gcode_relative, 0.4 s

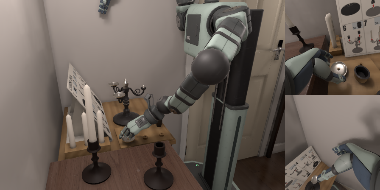R 517 -204 539, 32 33 -89, 20 -94 -28, 81, tips 13 -10 103, 18 89 104, 3 90 105, -11 90 102. L 447 173 53, 28 -48 -83, -87 -50 0, 46, tips 13 1 105, 13 -80 105, 5 -37 63, -8 -34 55. Base. Camera 515 883 515, -16 -91 -38, -98 18 -1

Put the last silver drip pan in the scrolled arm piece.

T2 G91 G1 X-0.6 Y-0.3 Z-1.9 A0.0 B0.0 C0.0 S46.3
